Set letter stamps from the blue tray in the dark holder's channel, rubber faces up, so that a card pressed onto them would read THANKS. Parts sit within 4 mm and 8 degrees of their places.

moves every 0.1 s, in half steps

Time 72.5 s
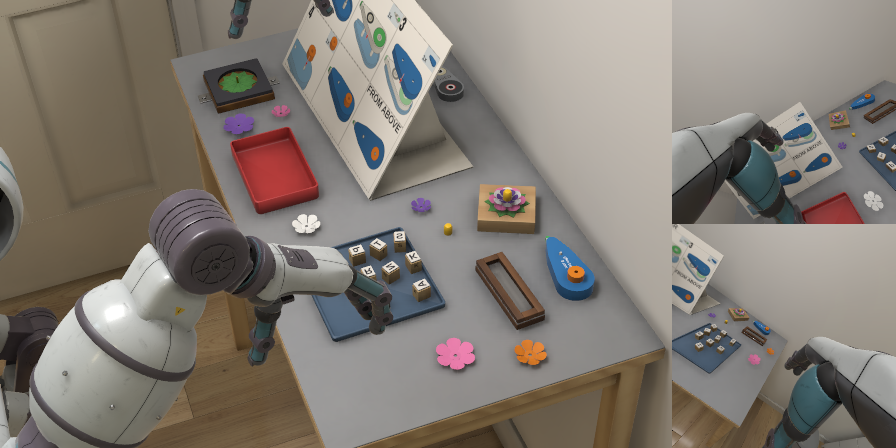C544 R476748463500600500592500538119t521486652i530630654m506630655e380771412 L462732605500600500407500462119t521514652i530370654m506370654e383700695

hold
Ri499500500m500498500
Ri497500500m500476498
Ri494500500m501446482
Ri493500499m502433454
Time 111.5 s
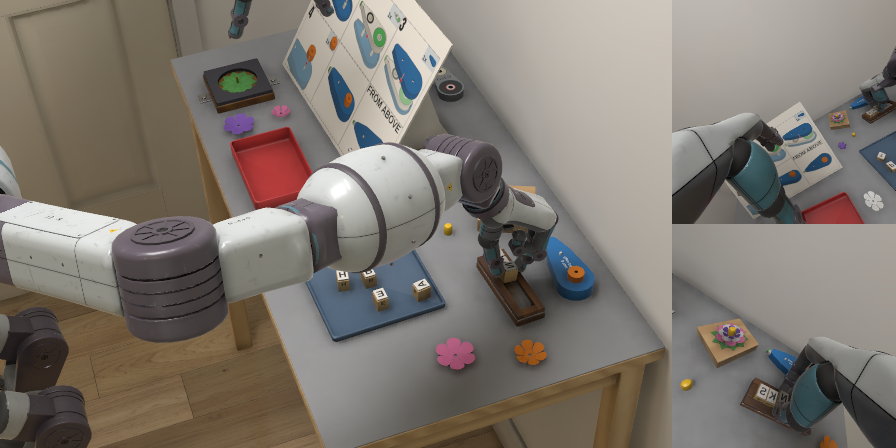C544 R543801538492600497595508529007t522538653i524575655m509556579e437720457 L462733605500600500407500462119t521514652i530370654m506370654e383700695

R488506498510500482500
R494508500
R498510500
R498510500500500500500
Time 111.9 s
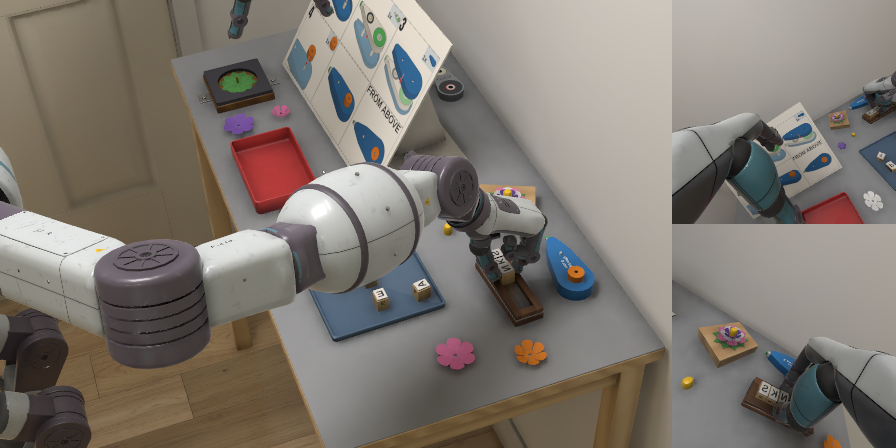C544 R542803538500600501596499529007t521539653i524575655m509556579e434722452 L462733605500600500407500462119t521514652i530370654m506370654e383700695

hold
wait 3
Rt501507498i501493498
Rt500501500i500500501
Rt500499500i500501500
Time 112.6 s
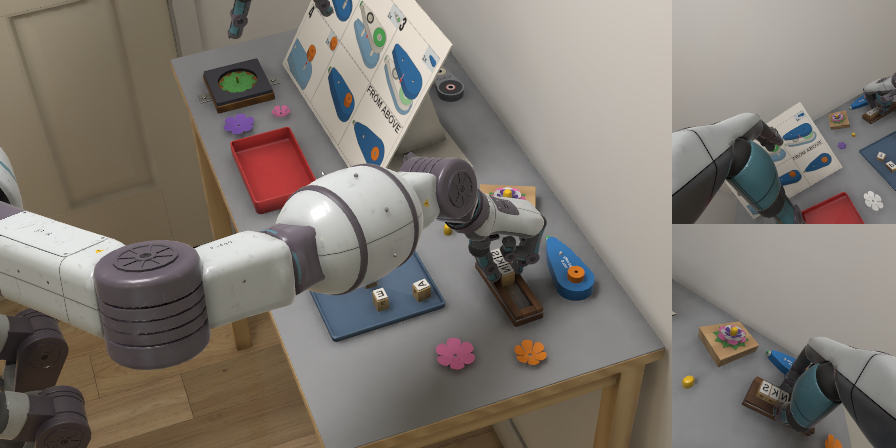C544 R541803538501600502596499529008t521538653i523577656m509556579e434722452 L462732605500600500407500462119t521514652i530370654m506370654e383700695

hold
Rt500499500i500500499
Rt501499500i500501500
Rt500495500i499505500m500500501
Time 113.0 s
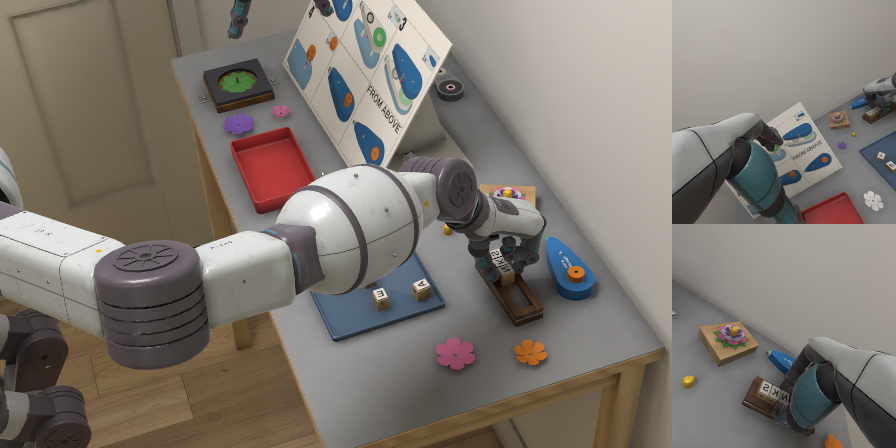C544 R541803538501600502596499529010t521537653i523578655m509556579e434722452 L462732605500600500407500462119t521514652i530370654m506370654e383700695

Rt500494500i499507500m500501504
Rt500496500i499507499m500498508
Rt501500500i500503499m500498510
R500494500t500501500i500499500m500499506
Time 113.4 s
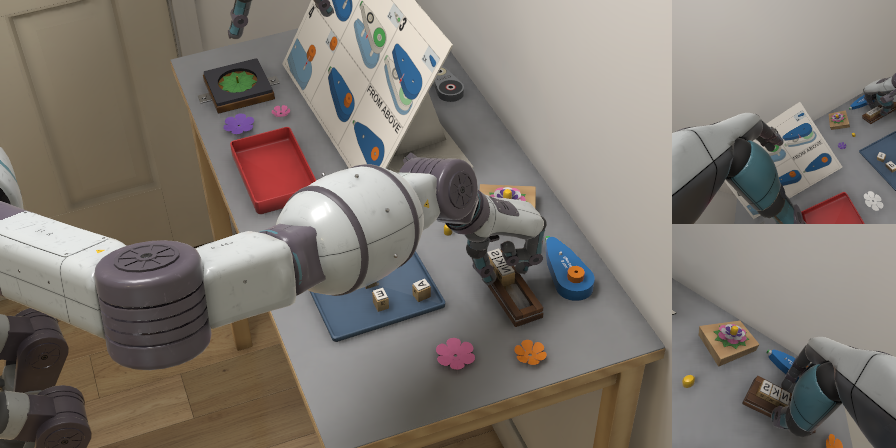C544 R541803538500600501596499529017t521532653i523585654m509554588e434722452 L462733605500600500407500462119t521514652i530370654m506370654e383700695

R500488500t500501500m500501504
R500480500m500500503
R500472500m499500503
R500472500498494500500
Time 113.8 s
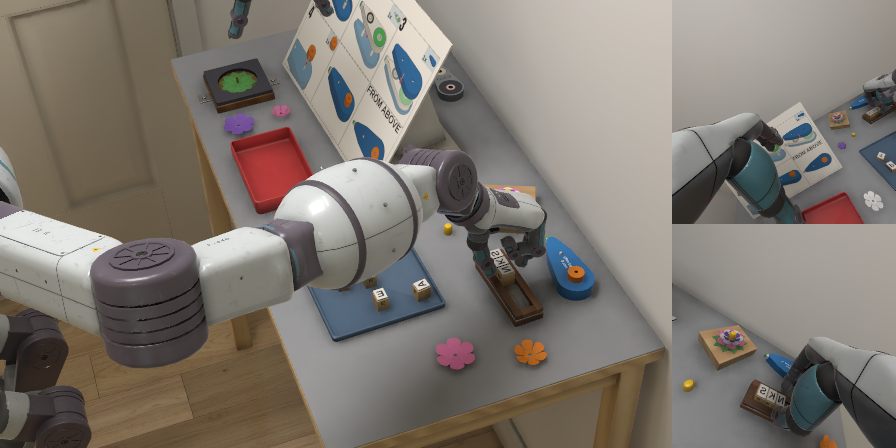C544 R541799538501600501596499530015t521533653i523583655m508555591e433721452 L462732605500600500407500462119t521514652i530370654m506370654e383700695

R496482498498484500500m500500502
R490490498500466500500
R484492496502450500500
R480494496502438500500e494548474
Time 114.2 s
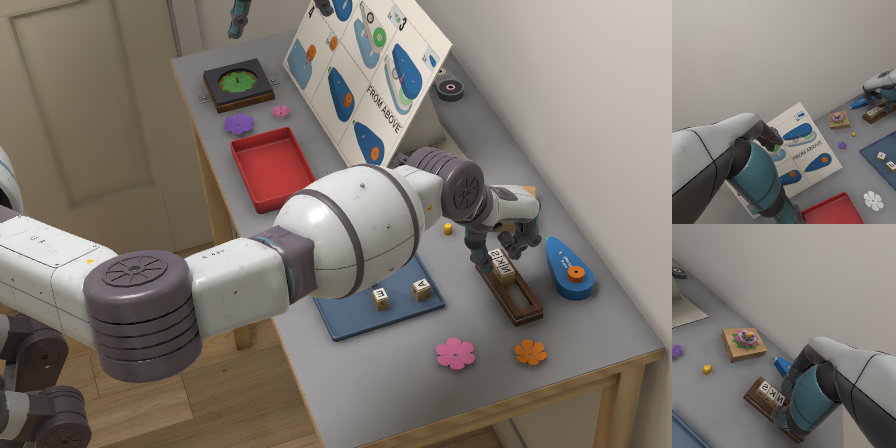C544 R539796537501600501584499554015t521533653i523583655m509555593e432723449 L462733605500600500407500462119t521514652i530370654m506370654e383700695

R478498496500432502500e502564480
R478502496500430502500
R478502498500426502500
R476500500502424502500
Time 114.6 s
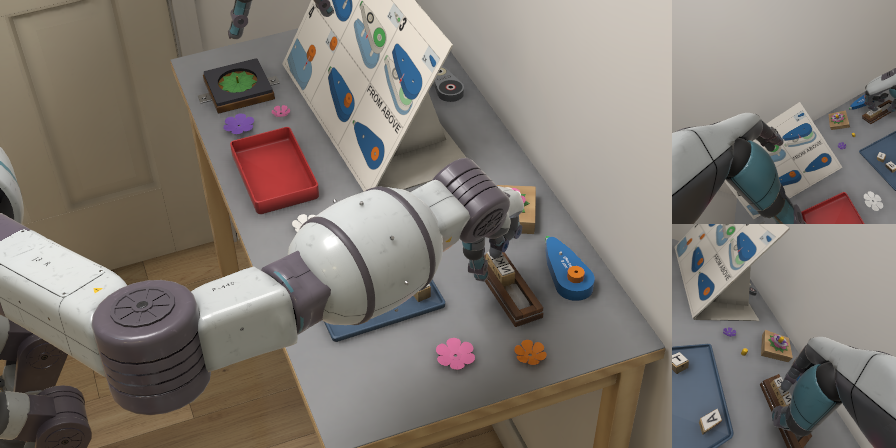C544 R534796537500600500547500589015t521533653i523583655m509555593e432733446 L462732605500600500407500462119t521514652i530370654m506370654e383700695

R474500500502420502500
R474500498500418502500
R474502498500418502500
R474502498500418502500
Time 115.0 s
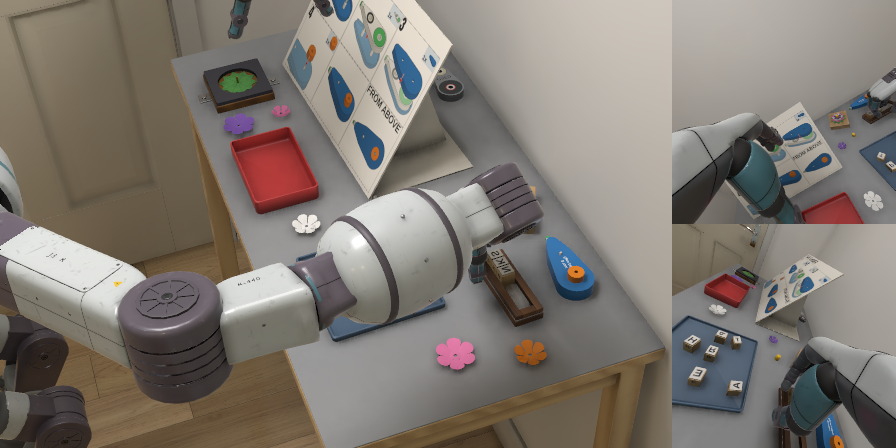C544 R529796536501600501491499600015t521533653i523583655m509555593e438736452 L462732605500600500407500462119t521514652i530370654m506370654e383700695

R474502500498418504500
R474500500498418504500
R472500500498418502500
R472500500498418502500
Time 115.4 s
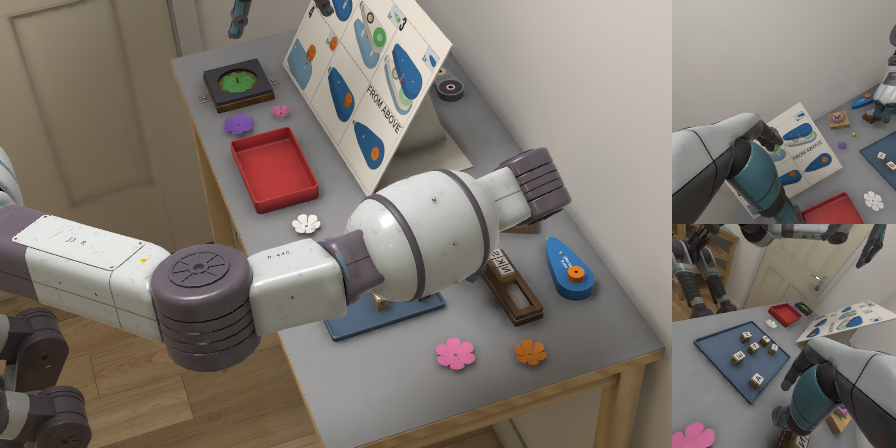C544 R523796536501600502437499578015t521533653i523583655m509555593e446737463 L462733605500600500407500462119t521514652i530370654m506370654e383700695

R472502500496418502500
R474504498496418502500
R474506498496418502500
R474506500496418500500
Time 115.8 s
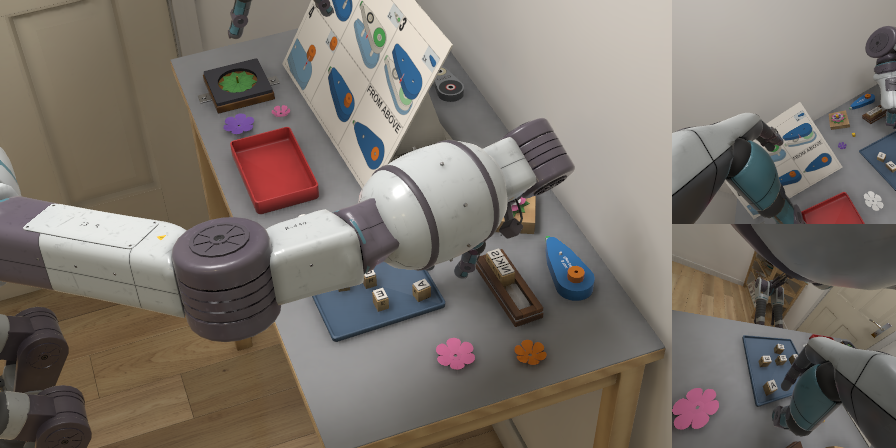C544 R518797535500600502405499531015t521533653i523583655m509555593e451736473 L462733605500600500407500462119t521514652i530370654m506370654e383700695

R472508500496418500500
R474506498496420500500e508476528
R476506498496428502500e500458524
R480502500498438500500e500460518
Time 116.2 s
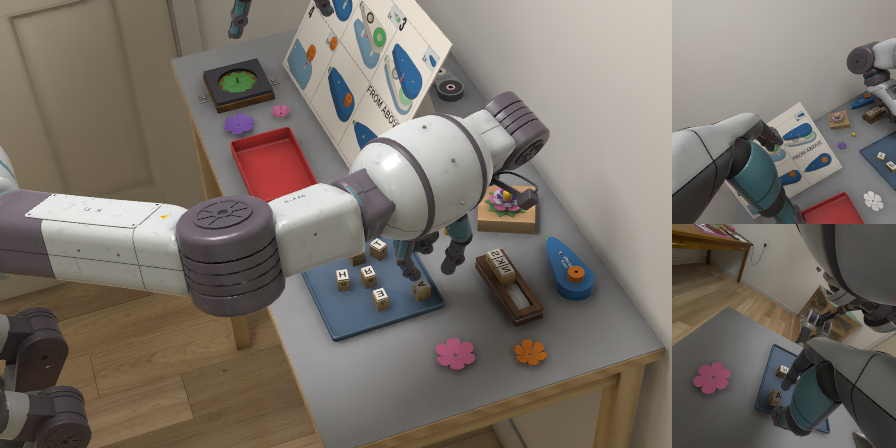C544 R513798535500600501403500477015t521533653i523583655m509555593e452731478 L462733605500600500407500462119t521514652i530370654m506370654e383700695

R484502500498454500500e500482508
R490500498498468500500e500490504
R494500498498482500500
R498500500498492500500
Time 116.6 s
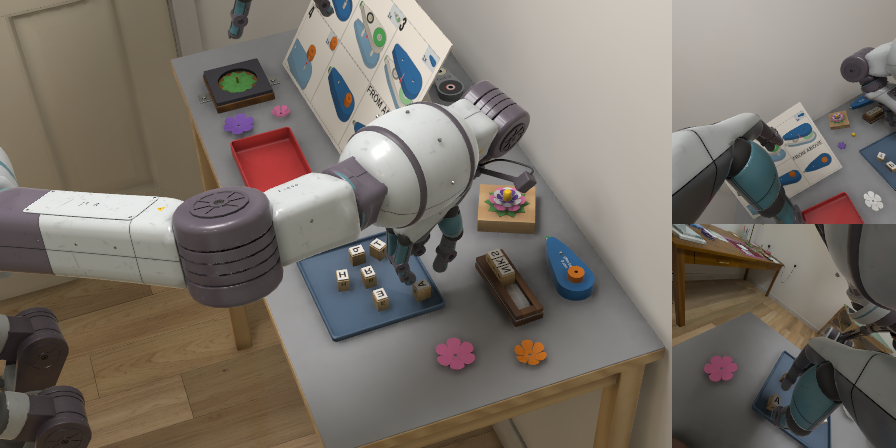C544 R511798535500600501409500458015t521533653i523583655m509555593e452728479 L462733605500600500407500462119t521514652i530370654m506370654e383700695

hold
hold
R500500500
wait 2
R496508498
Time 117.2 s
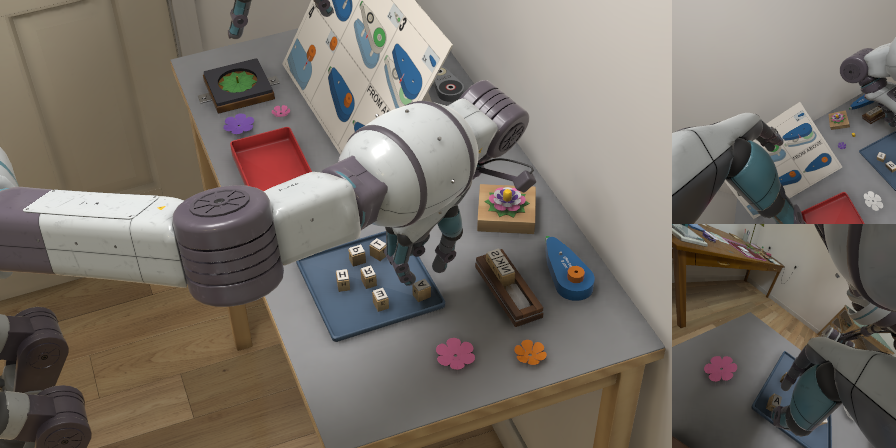C544 R511798535500600500409500458015t521533653i523583655m509555593e452728479 L462732605500600500407500462119t521514652i530370654m506370654e383700695

R492516498
R494524498
R498526498
R500524500
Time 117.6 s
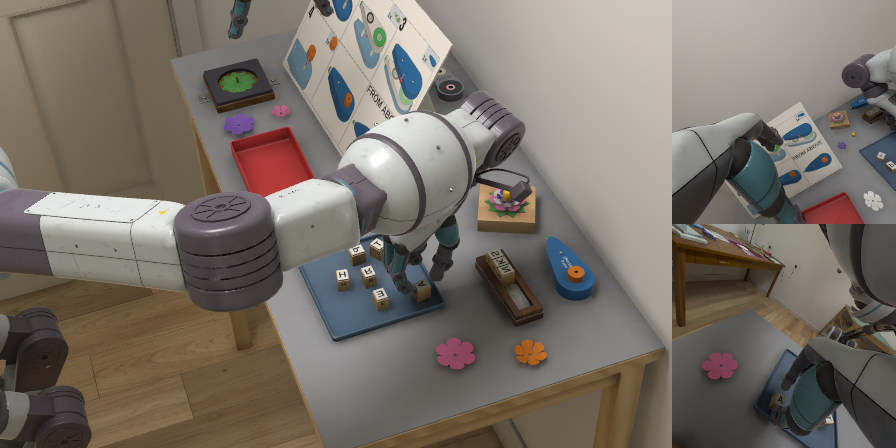C544 R510803534500600500409500458015t521533653i523583655m509555593e452729478 L462733605500600500407500462119t521514652i530370654m506370654e383700695

R502518500
R500510500
R500506500
hold
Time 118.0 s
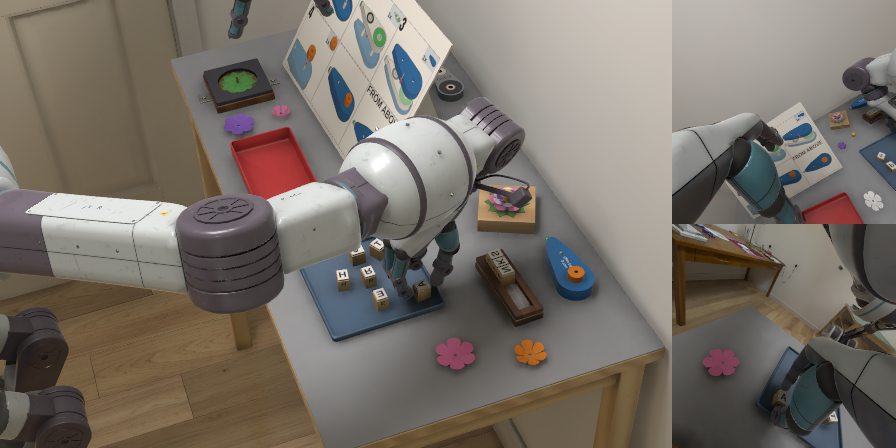C544 R510805534500600500409500458015t521533653i523583655m509555593e452730479 L462732605500600500407500462119t521514652i530370654m506370654e383700695

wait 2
Rt500503500i500496500
Rt500505500i501495500
Ri501494500
Rt500504500i501495500
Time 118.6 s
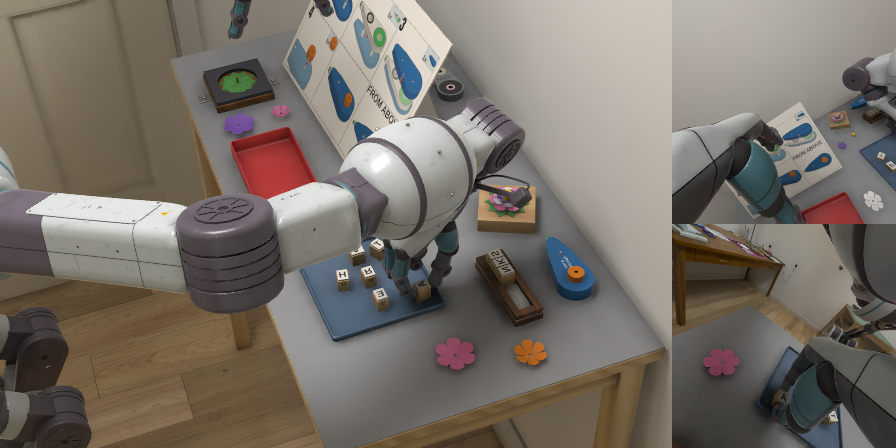C544 R510805534500600500409500458009t521537653i524578655m509555593e452730479 L462732605500600500407500462119t521514652i530370654m506370654e383700695

Rt500504500i501495500
Rt500502499i500497499
Rt501507498i501492497m500500497
Rt501513496i502487495m500499496
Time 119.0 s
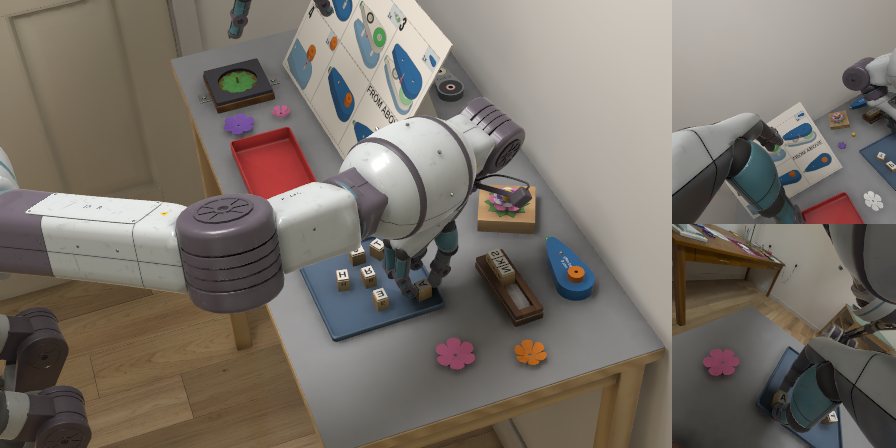C544 R510805534500600500409500458007t522537653i524576655m509555592e452730479 L462733605500600500407500462119t521514652i530370654m506370654e383700695

R500498500t501514496
R500492500m500500496
R500482500m500500496
R500472500m500500496
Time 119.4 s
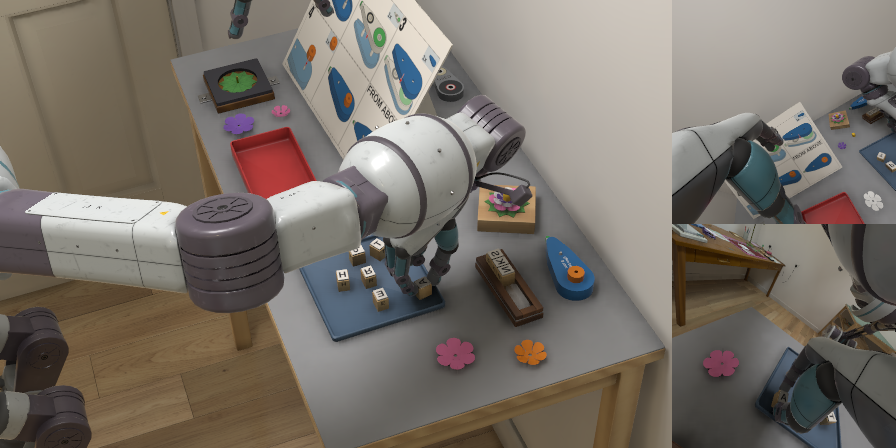C544 R510804534500600500409500458006t521539653i524576654m509554587e452730478 L462733605500600500407500462119t521514652i530370654m506370654e383700695

R500468500m500500496
R500466500
R502472500500506500500m500500496
R506478500500518498500
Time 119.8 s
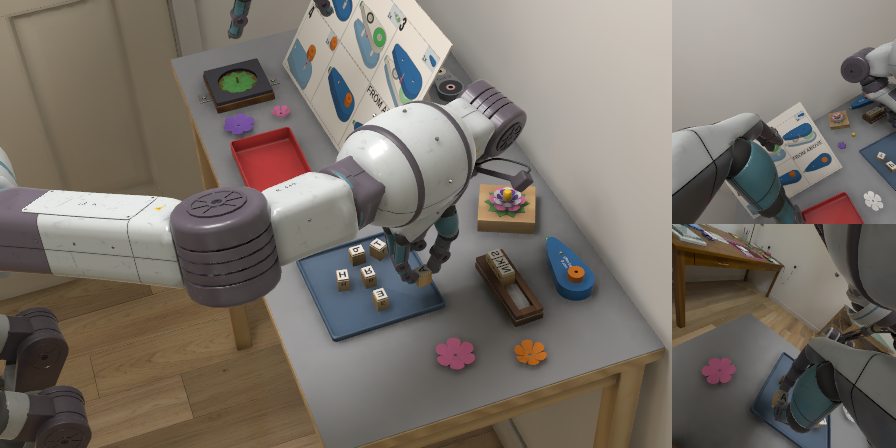C544 R510797534500600500409500459006t521539653i524576654m509554583e451727478 L462732605500600500407500462119t521514652i530370654m506370654e383700695

R512484500500534498500t502513497m500500497
R518484498502552498500
R524488498502566496500m500501498
R528494498502576494500
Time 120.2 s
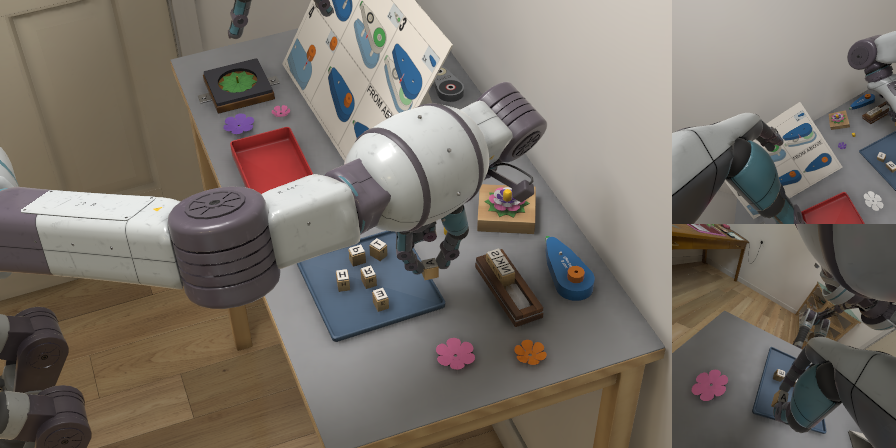C544 R513794534502600500400502492006t521539653i524576654m509555580e451727477 L462733605500600500407500462119t521514652i530370654m506370654e383700695

R530500498500580494500
R530502498500582494500
R528500500500580494500
R528500498500580494500
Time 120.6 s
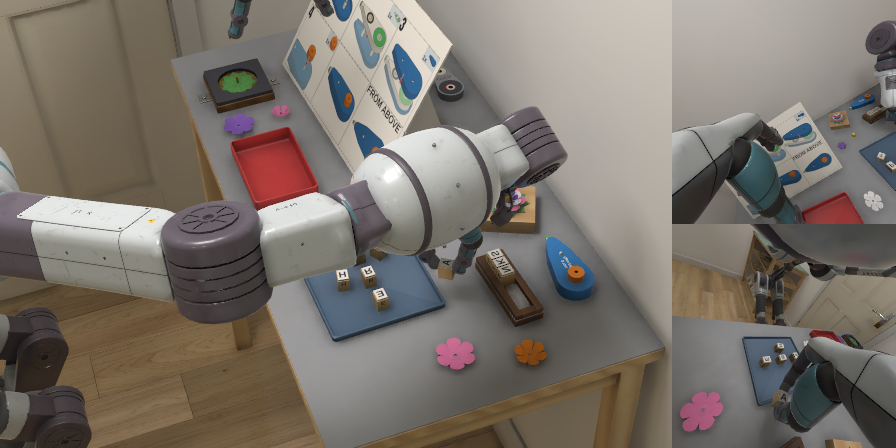C544 R520794534505600496412506547006t521539653i524576654m509555579e449728472 L462733605500600500407500462119t521514652i530370654m506370654e383700695

R528500498500582494500
R530500498500582494500
R530500500498580494500
R530500500496580494500
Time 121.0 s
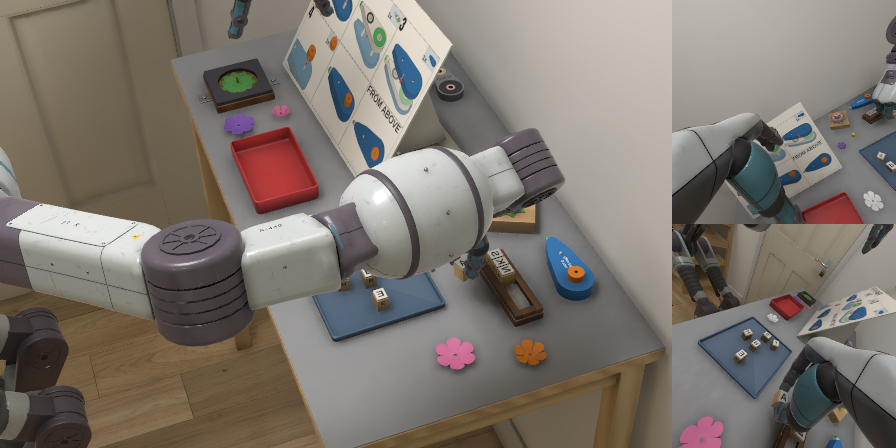C544 R526794534504599490453510588006t521539653i524576654m509555579e444727464 L462732605500600500407500462119t521514652i530370654m506370654e383700695

R530500502496582494500
R532500500498582494500
R532500500496580496500
R532500500496580498500
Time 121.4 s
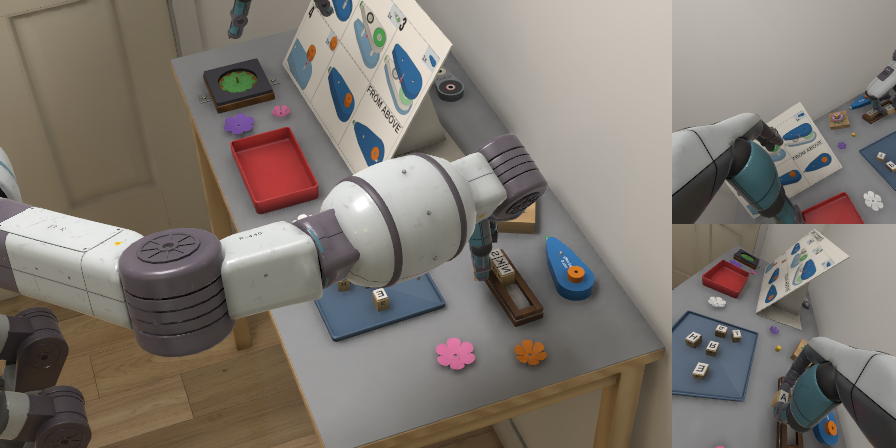C544 R532794533499599485509515598006t521539653i524576654m509555579e439724458 L462732605500600500407500462119t521514652i530370654m506370654e383700695

R532500502496580498500
R530500500496580498500
R530500500496580498500
R532500498494582500500
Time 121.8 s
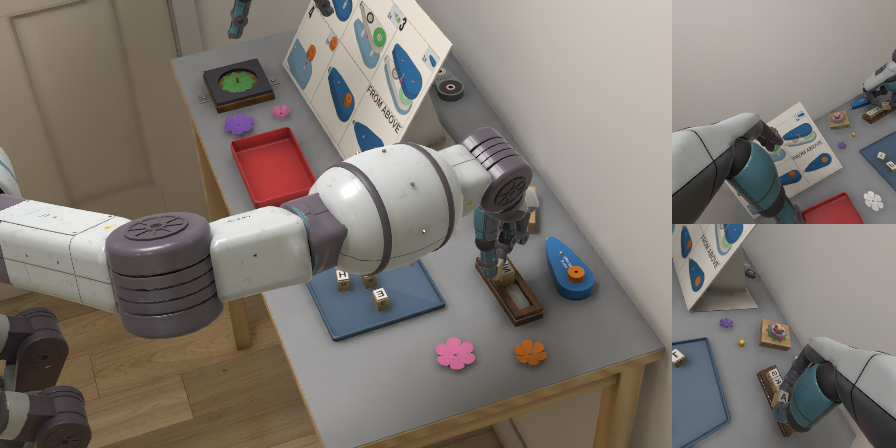C544 R538794533489598485561519577006t521539653i524576654m509555579e437716459 L462733605500600500407500462119t521514652i530370654m506370654e383700695

R530498498494576500500
R528498500496566500500
R522498498498554500500
R516500498498540500500
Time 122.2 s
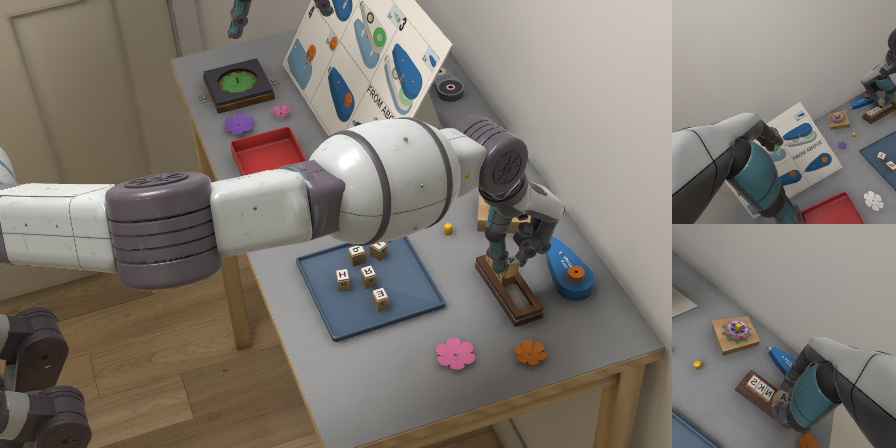C544 R543794533480598490589522539006t521539653i524576654m509555579e438707467 L462733605500600500407500462119t521514652i530370654m506370654e383700695

R510500498498524500500
R504500500498512500500
R502500500
R500504500498500498500
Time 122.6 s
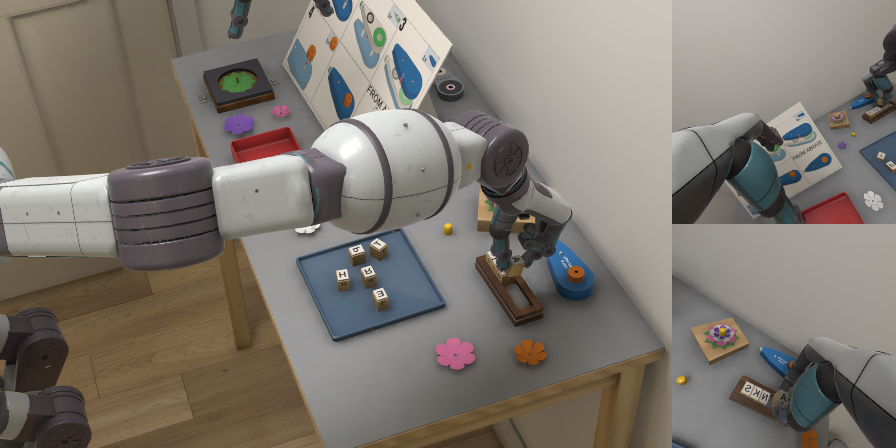C544 R545793533479597492593523528006t521539653i524576654m509555579e439705470 L462733605500600500407500462119t521514652i530370654m506370654e383700695

R500506500
hold
hold
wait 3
R500508498500500502500
